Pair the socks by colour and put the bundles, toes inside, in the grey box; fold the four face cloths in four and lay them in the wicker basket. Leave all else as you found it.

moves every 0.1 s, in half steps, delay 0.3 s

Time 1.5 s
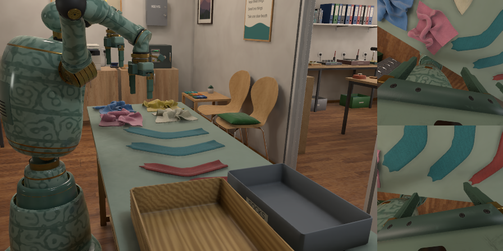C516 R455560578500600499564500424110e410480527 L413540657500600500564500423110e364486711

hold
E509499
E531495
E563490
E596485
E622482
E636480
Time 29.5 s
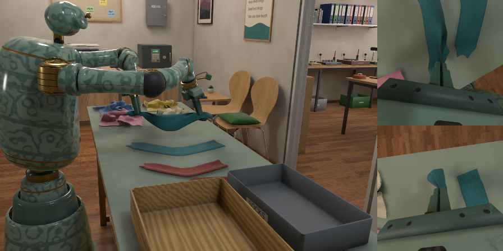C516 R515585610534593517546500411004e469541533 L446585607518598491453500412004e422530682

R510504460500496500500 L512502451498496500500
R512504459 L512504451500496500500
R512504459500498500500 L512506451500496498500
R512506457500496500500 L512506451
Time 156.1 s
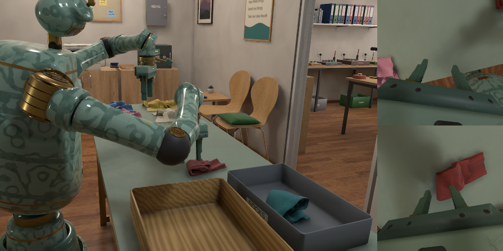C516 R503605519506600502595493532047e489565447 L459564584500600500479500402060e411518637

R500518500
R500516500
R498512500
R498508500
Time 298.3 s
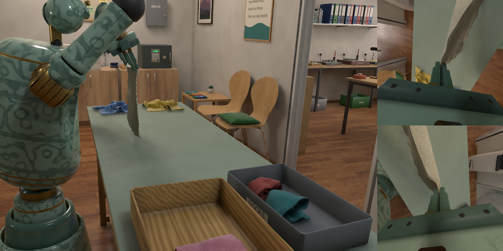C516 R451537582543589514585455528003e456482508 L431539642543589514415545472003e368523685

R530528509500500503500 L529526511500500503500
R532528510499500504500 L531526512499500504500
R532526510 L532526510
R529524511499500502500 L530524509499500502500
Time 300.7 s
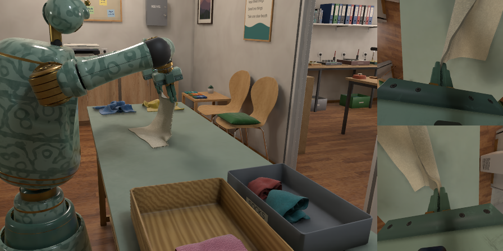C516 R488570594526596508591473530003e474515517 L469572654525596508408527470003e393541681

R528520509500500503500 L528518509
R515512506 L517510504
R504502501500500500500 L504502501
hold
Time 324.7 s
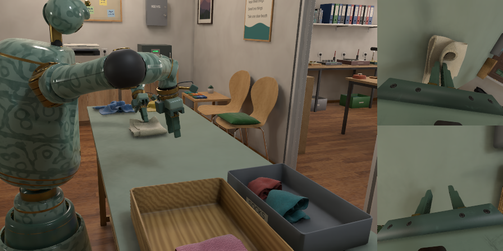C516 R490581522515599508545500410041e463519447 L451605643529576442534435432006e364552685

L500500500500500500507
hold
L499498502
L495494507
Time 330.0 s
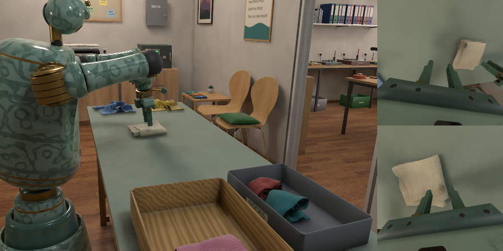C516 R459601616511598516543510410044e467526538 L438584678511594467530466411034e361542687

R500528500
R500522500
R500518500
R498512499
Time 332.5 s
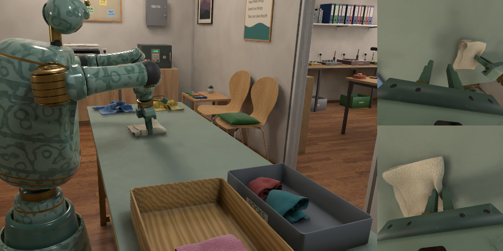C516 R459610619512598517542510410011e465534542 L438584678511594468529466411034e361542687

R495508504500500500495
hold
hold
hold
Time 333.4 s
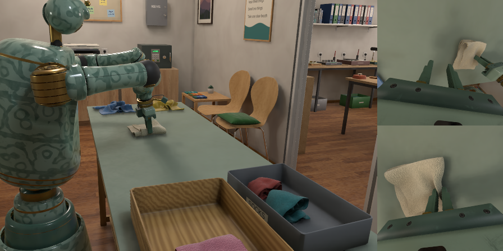C516 R459609620511598519543513410009e465533541 L438584678511594467530466411034e361542687

R498454506513496506500
R497452505515498506500
R497450505519498508500
R495448504520498509500
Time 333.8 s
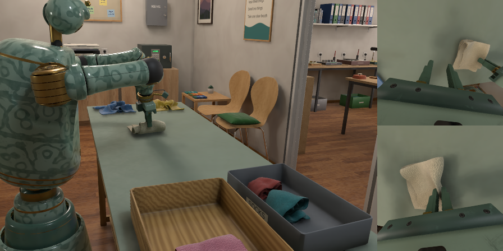C516 R458601622506596527544522413009e468530537 L438584679511594467530466411034e361542687

R495446504519498508500
R493446503519498508500
R493446500520498509500
R496444495519498508500
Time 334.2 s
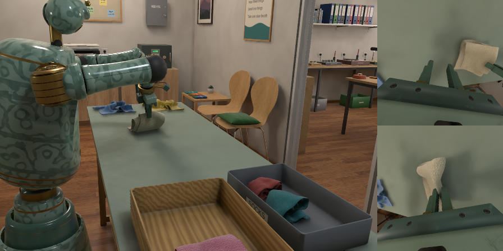C516 R457590623501592540543535417009e472527530 L438584678511594467530466411034e361542687

R498444489517498507500e514486459
R499446480519498508500e516488453
R501446471519498508500
R504446463517498507500
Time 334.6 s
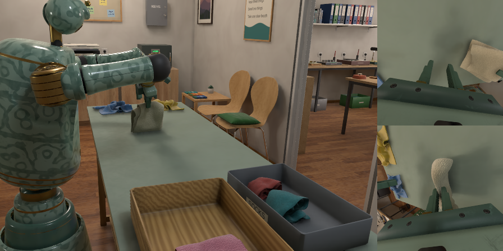C516 R456578623495586552542549423009e475525522 L438584678511594467530466411034e361542687

R504448463517498507500
R500468476
R499490492503498502500
hold
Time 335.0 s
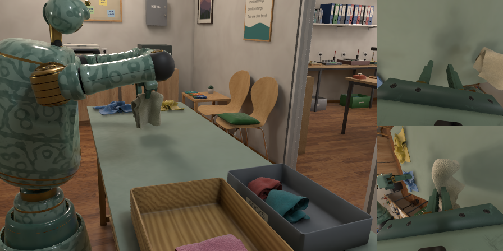C516 R457566616490578562540561431009e478523509 L439584678511594467530466411034e361542687

hold
hold
hold
hold
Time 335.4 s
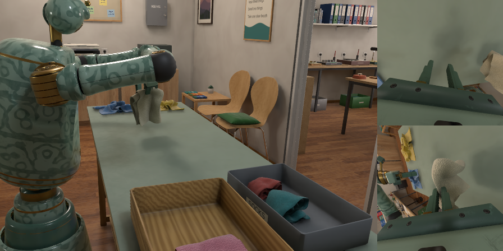C516 R457564614488576564540563433009e479524508 L438584679511594467530466411034e361542687

hold
hold
hold
hold
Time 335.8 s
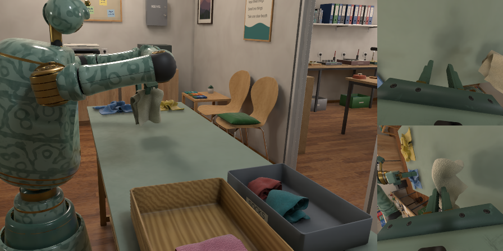C516 R457564614488576564540563433009e479524508 L438584678511594467530466411034e361542687

hold
hold
E496499
E478498
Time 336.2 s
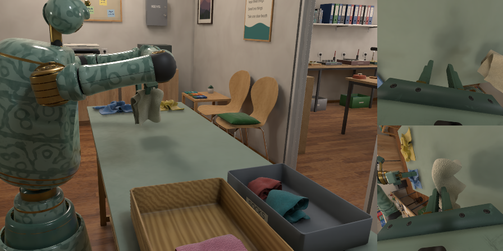C516 R457564614488576564540563433009e479524508 L438584678511594467530466411034e361542687

E450494
E417491
E388487
E366485
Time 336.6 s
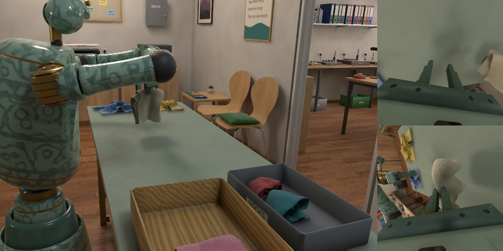C516 R457564614488576564540563433009e479524508 L438584678511594467530466411034e361542687

R500498500502500501500 E354484
E354484
E364485
E385487
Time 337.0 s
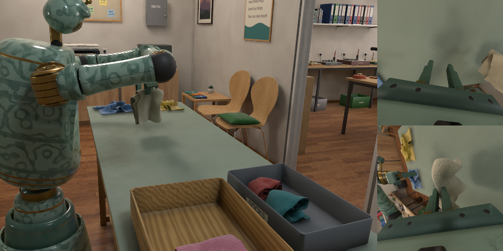C516 R457564614488576564540563433009e479524508 L438584678511594467530466411034e361542687

E414490
E449494
hold
hold
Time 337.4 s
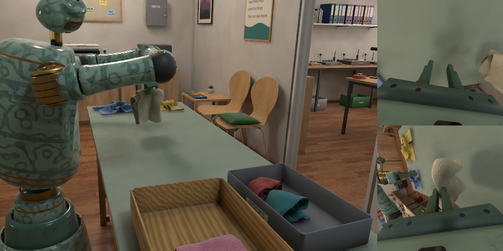C516 R457564614488575565539563433009e479524508 L438584678511594467530466411034e361542687

hold
hold
hold
hold
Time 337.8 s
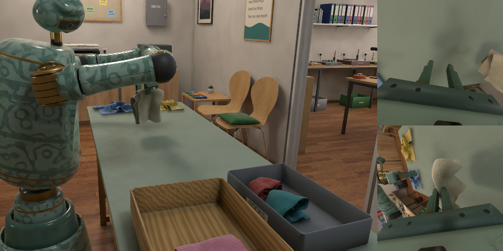C516 R457564614488575565539563433009e479524508 L438584678511594467530466411034e361542687

hold
hold
hold
hold
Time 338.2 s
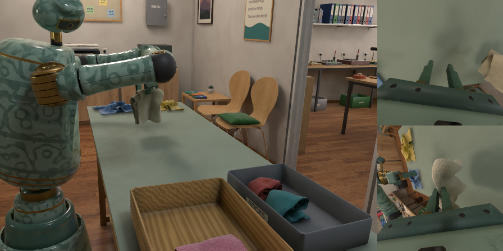C516 R457564614488575565539563433009e479524508 L438584678511594467530466411034e361542687

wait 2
R510490463499510498500
R521484427496518498500
R526480414496522498500
R527482416494522499500
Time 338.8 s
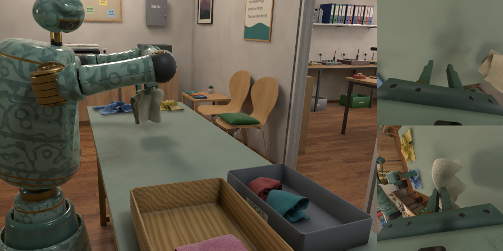C516 R458563612490576564538563432009e479522505 L439584679511594467530466411034e361542687

R527484416494522499500
R527484416494522499500
R526484414493524500500
R527486416492524499500
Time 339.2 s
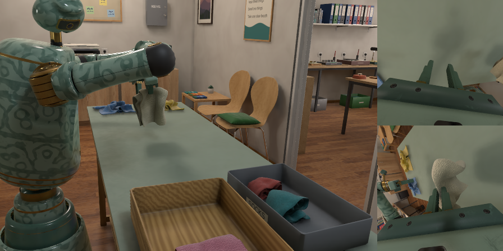C516 R464559593502578563527560425009e478516487 L438584679511594467530466411034e361542687

R527486416493524498500
R527486416494524499500
R529488414493524500500
R529488414492522499500
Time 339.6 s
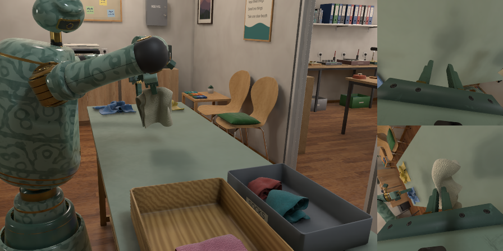C516 R470556574514580559514557419008e473512470 L438584679511594467530466411034e361542687

R527488416492522499500
R527490416494524499500
R529490414496524501500
R532490415497524500500
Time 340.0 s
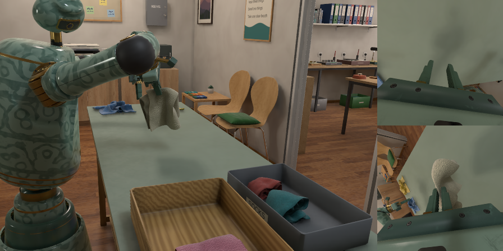C516 R476553556523582552501553416008e466512455 L438584678511594467530466411034e361542687

R535490415497524500500
R536490417498524501500
R536490417498524501500
R537490418498524501500
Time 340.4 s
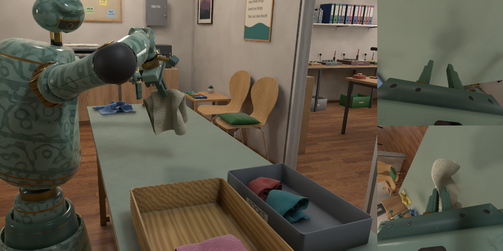C516 R483551537532583546486552416008e456517441 L438584678511594467530466411034e361542687

R539490417498524501500
R537490416498524501500
R537492416498522501500
R537492418498522501500
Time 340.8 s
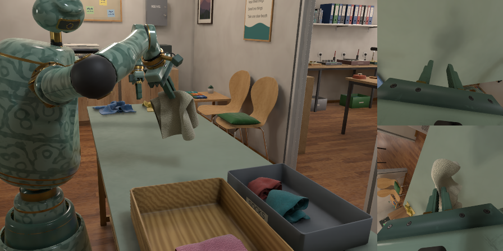C516 R491549519539583540472552419008e447523431 L438584678511594467530466411034e361542687

R536494417497524500500
R536494417497524500500
R535496415498524501500
R533498414500524500500
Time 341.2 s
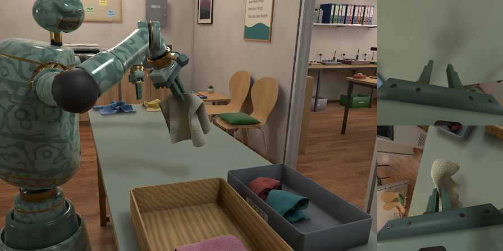C516 R498547501544583533459551425008e440529425 L438584678511594467530466411034e361542687

R532498415502524499500
R531498413502524496500
R529500414504524495500
R529502414505522496500e475524489
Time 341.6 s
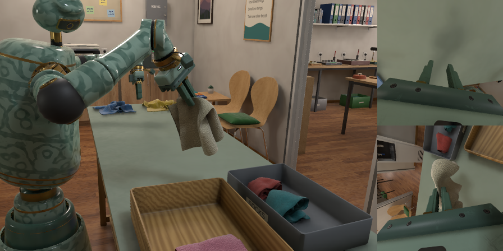C516 R506547483549583525447552433008e434534422 L438584678511594467530466411034e361542687

R529504414505522496500e480526493 Le499504498
R532504415504524495500
R530504416505522494500
R527508416506522495500
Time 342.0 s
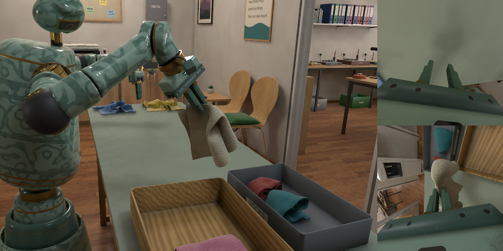C516 R512548464555581519438555444008e428539420 L439584678511594467530466411034e361543687

R529508414505524496500
R526506421504522495500
R516504451502514496500
hold
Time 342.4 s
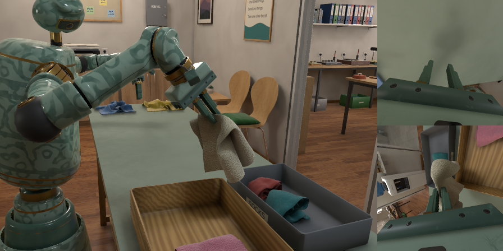C516 R519550445560579513432559457008e425542419 L438584678511594467530466411034e361543687

R500498500
hold
hold
hold
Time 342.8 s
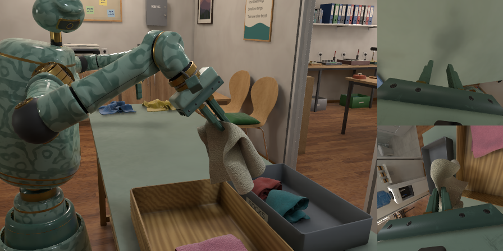C516 R521550439562578510430561461008e424542419 L438584678511594467530466411034e361543687

hold
hold
hold
hold
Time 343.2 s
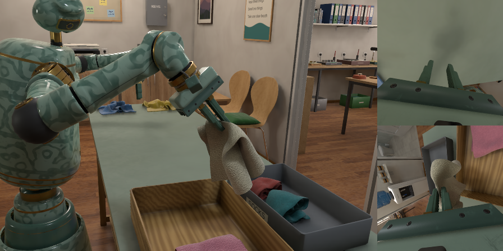C516 R521550439562578510430561461008e424542419 L438584678511594467530466411034e361543686

hold
hold
hold
hold
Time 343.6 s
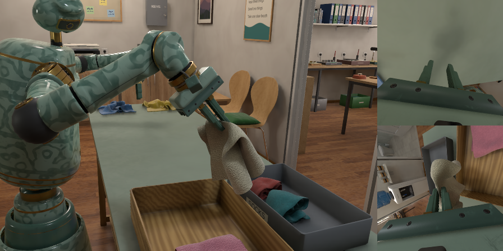C516 R521550439562578510431561461008e424542419 L438584678511594467530466411034e361543686

hold
hold
hold
hold
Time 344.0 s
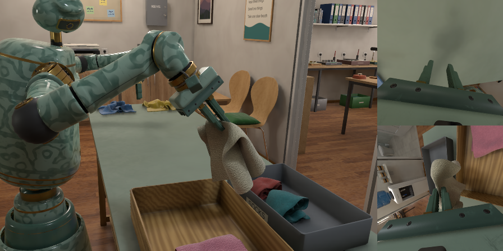C516 R521550439562578510431561461008e424542419 L438584678511594467530466411034e361543686

hold
hold
hold
hold
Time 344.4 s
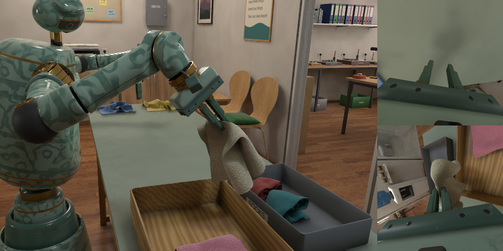C516 R521550439562578510431561461008e424542419 L438584678511594467530466411034e361543687

hold
hold
hold
hold
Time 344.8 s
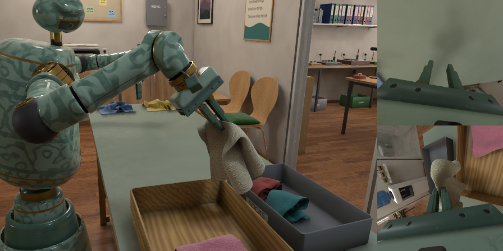C516 R521550439562578510431561461008e424542419 L438584678511594467530466411034e361543687

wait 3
R496522498e493516500
R493548498
R493556498
R490554497
R488548497
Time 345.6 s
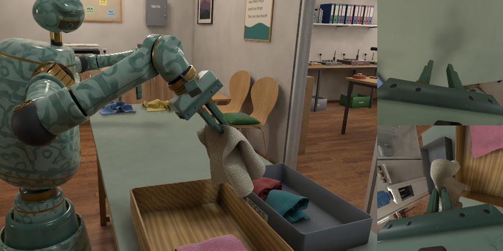C516 R520555439562578510431561461008e422545418 L438584678511594467530466411034e361543687

R486546495
R485542493e477522499
R485540496500502500500e481522501 Le498492501
R484534495500502503500e480516500
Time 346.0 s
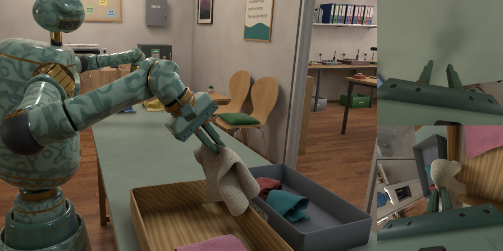C516 R518567438562578510431561461008e417549418 L438584678511594467530466411034e361543687

R480532493e481516501
R478530494500502503500
R477528492498502504500
R476530491499502506500
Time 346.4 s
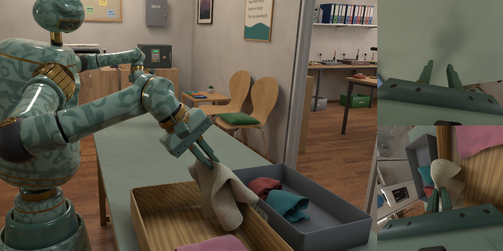C516 R514575437561578509430560461008e412553418 L439584678511594468530466411034e361541687

R476528491499502508500
R473526490499502508500
R471524491498502507500
R471526491498502507500e480514503
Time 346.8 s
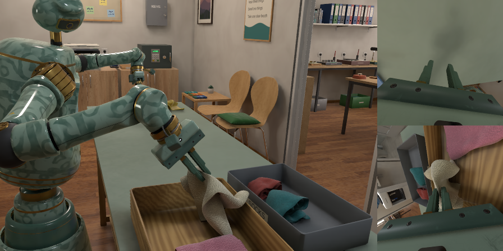C516 R509582435558581507427556461008e408555418 L438584678511594467530466411034e361541687

R473526490498502507500e482514503
R473526490496502508500e482512503
R471526491497502510500e484506502
R471526491497502510500
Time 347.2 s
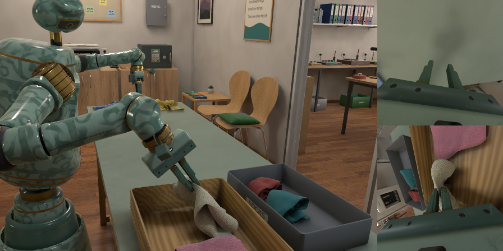C516 R503588433555584505424552461008e403558418 L438584678511594467530466411034e361541687

R472528488495502511500
R473526490497502510500
R474526492497502510500
R477526492495502511500
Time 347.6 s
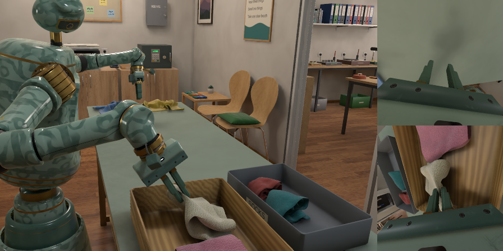C516 R497594431549587502420546461008e399559419 L438584678511594467530466411034e361541687

R480526493495502511500
R481526494497502512500e500500500
R482526496495502514500
R485526496495502514500
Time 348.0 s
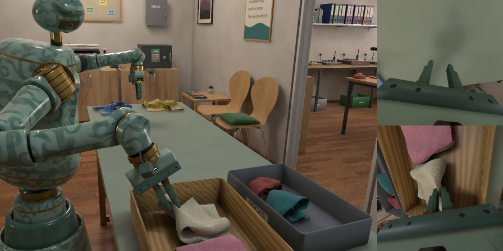C516 R492600429543590499417539460008e397558419 L438584678511594468530466411034e361541687

R486524495495502514500
R492514496
hold
hold
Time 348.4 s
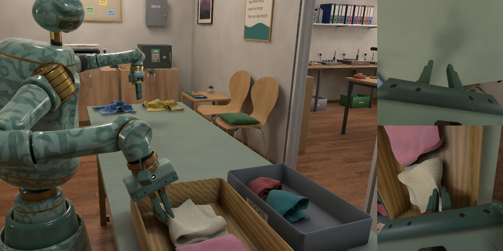C516 R488605428534594496413529461008e398557418 L438584678511594468530466411034e361541687

hold
R492498499498500504500
R485496496498502507505
R488496497498502507500
R492496496498500507507
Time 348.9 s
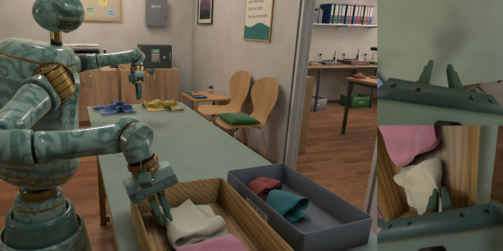C516 R488606428533594495413528461008e398556418 L438584678511594468530466411034e361541687

R493496498
R494496499498502504510
R497496500498502504500
R500494500498500504500
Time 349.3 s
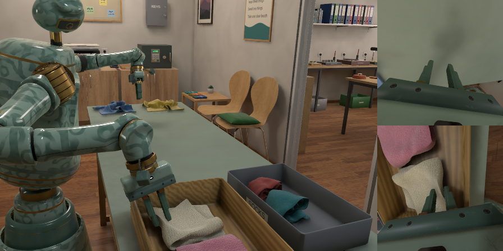C516 R485605427528596493411524461021e398555418 L438584678511594468530466411034e361541687

R500484500e507500500
R503470500501500502504e510500500
R507452502500500500500
R511440505
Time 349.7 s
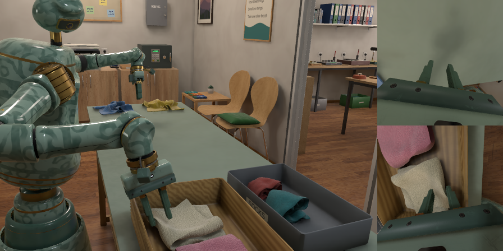C516 R485604427526596492410521461031e399554417 L438584678511594468530466411034e361541687

R514438505
R516440505500500500504e528482497
R520442510502500499500e529490499
R525442517502500496500
